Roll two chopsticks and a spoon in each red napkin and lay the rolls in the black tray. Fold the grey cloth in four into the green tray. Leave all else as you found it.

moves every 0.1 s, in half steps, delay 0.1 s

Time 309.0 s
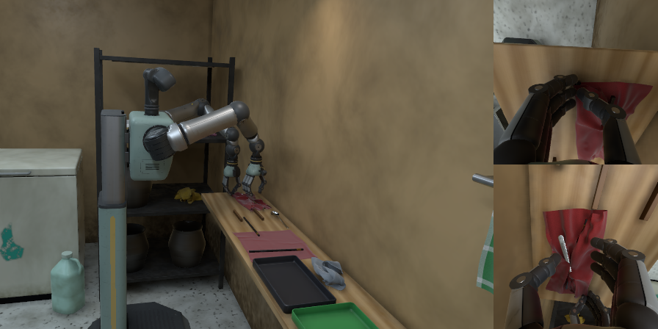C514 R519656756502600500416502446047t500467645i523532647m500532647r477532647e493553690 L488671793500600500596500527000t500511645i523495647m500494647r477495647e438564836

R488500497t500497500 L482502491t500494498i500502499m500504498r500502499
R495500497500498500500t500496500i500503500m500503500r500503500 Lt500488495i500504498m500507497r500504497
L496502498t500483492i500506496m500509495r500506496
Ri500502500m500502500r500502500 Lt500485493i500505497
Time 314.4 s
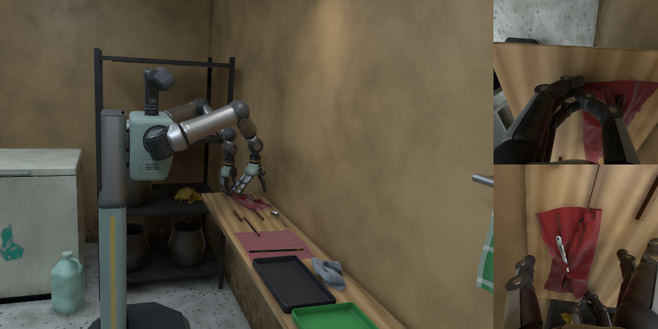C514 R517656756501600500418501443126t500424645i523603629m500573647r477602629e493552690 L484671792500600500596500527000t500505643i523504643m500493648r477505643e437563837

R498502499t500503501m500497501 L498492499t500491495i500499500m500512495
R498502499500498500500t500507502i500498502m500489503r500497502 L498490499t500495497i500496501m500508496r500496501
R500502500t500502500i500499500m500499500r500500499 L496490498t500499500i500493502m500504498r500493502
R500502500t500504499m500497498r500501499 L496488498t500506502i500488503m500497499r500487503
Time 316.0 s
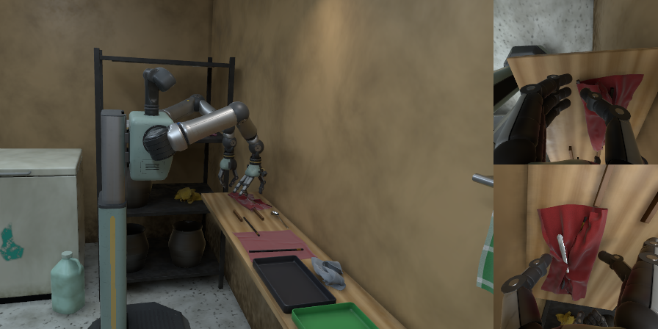C514 R518658758500600500421500439070t500454644i523601631m500541643r477603629e493554692 L483661796500600500599500516014t500516645i523485646m500485647r477485646e432559839

R503506504501496503500t500507492m500496493 L498490510500518500500t500502500i500498500m500498500r500498500
R503506504501496503500t500505492m500496493 L497490512500518500500
R505508504499496502500t500505492m500495493 L497490512502518501500i500498500m500498500
R504510506499494502500t500506492m500495496 L497492512502520501500t500501500
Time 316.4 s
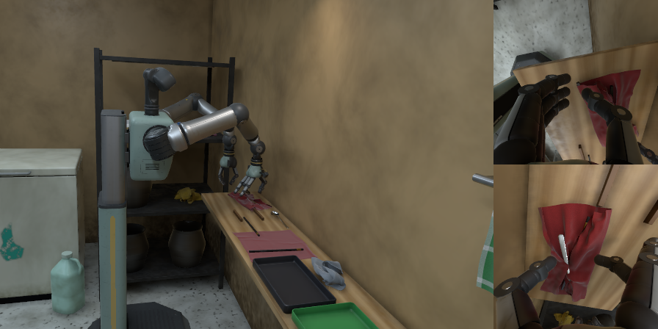C514 R519660759498600500423498437052t500463634i523601631m500533632r477603629e493555694 L482659799500600500600500500018t500518645i523483646m500483647r477483646e429557840

R504510506499494502500t500508495m500495499 L497492512501520498500t500502500r500499500e491490500
R506510505499496502500t500507498m500495500 L497490512501520498500i500499500m500499500e488486501
R506512505501496503500t500506500m500495500 L496490509500520500500i500499500m500499500r500498500
R506512505501498503500t500506501m500495500e504524511 L498492510500518500500i500499500m500499500
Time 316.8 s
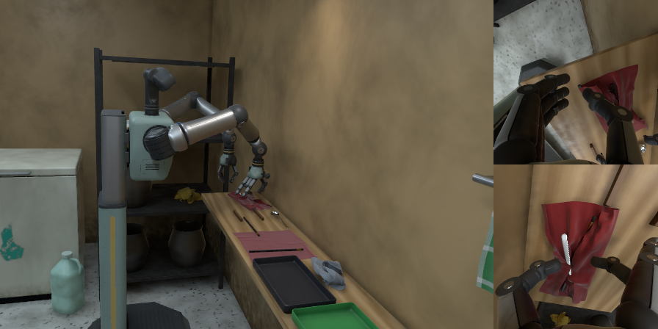C514 R520661760497600499425497434039t500471628i523601631m500528631r477603629e492557697 L482657801500600500599500487020t500520645i523482646m500482647r477482646e427555841

R506512505499498502500t500506501m500495500e503528512 L498492510500518500500t500501500i500498500m500498500
R506514505499498502500t500501500m500499499e500524513 L498492510500518500500i500499500m500499500
R506516505499500502500t500502499i500500499m500496498r500497502e499526515 L498494510500516500500t500502500i500499500m500498500r500499500
R506520505t500500499i500502498m500497500r500501500e499528515 L497494507500514500500i500499500m500499500
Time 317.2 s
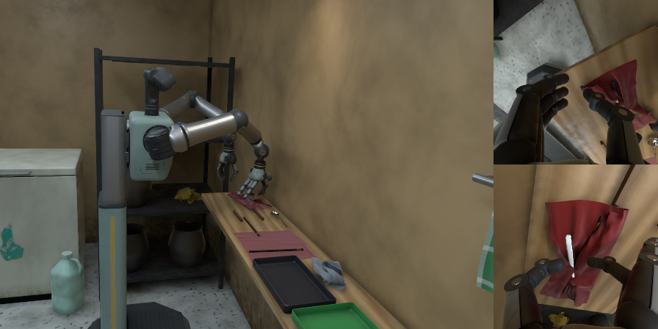C514 R522664762495600498426495433030t500475629i523601631m500523630r477602629e493562699 L482655804500600500596500473023t500521645i523481647m500481647r477481646e425554841

R506520505t500503500m500496501r500501499e499526515 L497494505502514501500i500498500m500499500r500498500
R505518504499500502500t500499500m500500501 L497494505502512501500t500501500m500499500
R503516504t500502499i500502498m500496498r500499501 L498496504500510500500i500499500
Rt500501500i500503497m500499500r500501500
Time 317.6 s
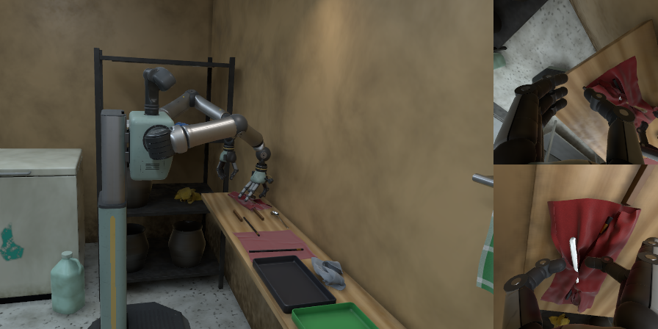C514 R523668763493600498426493433026t500476629i523600632m500520631r477602629e492568703 L482653806500600500593500464025t500522645i523479647m500479647r477479646e424553842

Rt500501500m500499500 L498500499
Rt500504499i500502498m500494498r500497503
Rt500501500i500503497m500500501r500499501
R499502497t500501500m500499500
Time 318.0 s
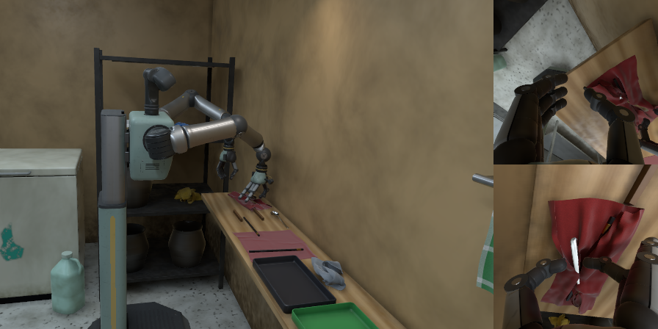C514 R523669764493600498426494433019t500479628i523598633m500516629r477601631e492569703 L482653806500600500593500463026t500522645i523479647m500479647r477479646e423553842

R503508495t500500501i500504496m500502502r500502498
R505512489m500499500r500501499
R506516487t500504499i500502498m500494498r500499501
R506516487t500503500i500504496m500499500r500501499 L499500497
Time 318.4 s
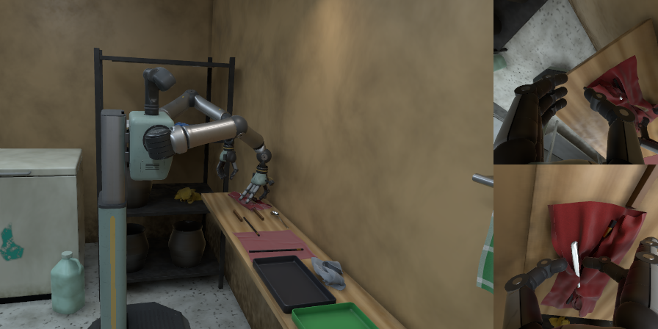C514 R524670763493600498426494433020t500479629i523598633m500517630r477601630e492569703 L482653806500600500593500463026t500522645i523479647m500479647r477479646e423553842

R503516493t500504499i500504497m500496499r500501499
R500514496t500501500m500502501r500502498
R497512496m500502501
R499512497i500503497
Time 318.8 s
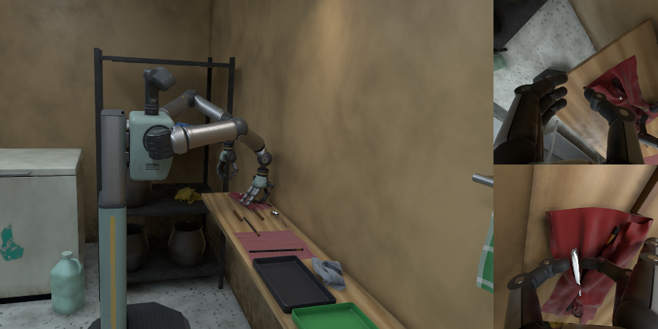C514 R525674762493600498426493433015t500482629i523601631m500515630r477601631e493572702 L482653806500600500593500463026t500522645i523479647m500479647r477479646e423553842

R499512497i500502498r500503497
R498508499
R498504499
R499502497
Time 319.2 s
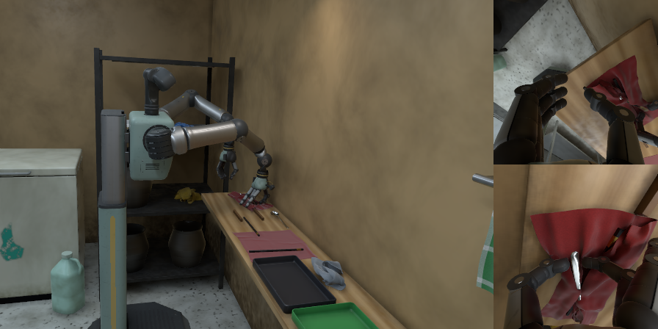C514 R525675762493600498426493433016t500482629i523603629m500516630r477601631e493573703 L482653806500600500593500463026t500522645i523479647m500479647r477479646e423553842

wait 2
Rt500502500m500498500r500502498
Rt500503499i500499501m500496498r500501499
Rt500505498i500494505m500492496r500499501
Rt500507496m500489494r500495504
Rt500506497i500494505m500491496r500493505
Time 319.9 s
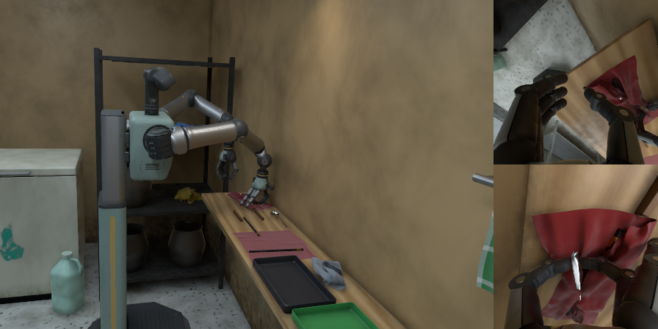C514 R525676762493600498426494433010t500484628i523601630m500512629r477599632e493573703 L482653806500600500593500463026t500522645i523479647m500479647r477479646e423553842

Rt500506498i500494505m500494498r500493505
Rt500505499i500494505m500496499r500493505
Rt500505499i500493505m500496499r500493504
Ri500494504m500495499r500493504
